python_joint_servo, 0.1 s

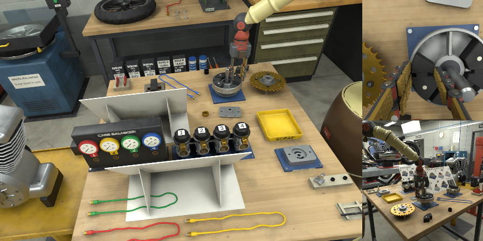R joints 22 21 28 79 1 51 -120, 624 -232 103, 1 1 -100, 99 13 1, 40. Torso joints 255. Base. Camera 806 825 810, 9 -72 -69, -100 -5 -8
arm.servo_j([0.379, 0.374, 0.488, 1.377, 0.016, 0.889, -2.090])
arm.gripper.move(0.040)
torso.move(0.255)
base.move(0.000, 0.000, 0.000)

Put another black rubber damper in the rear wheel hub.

arm.servo_j([0.380, 0.376, 0.487, 1.375, 0.016, 0.891, -2.091])
arm.gripper.move(0.055)
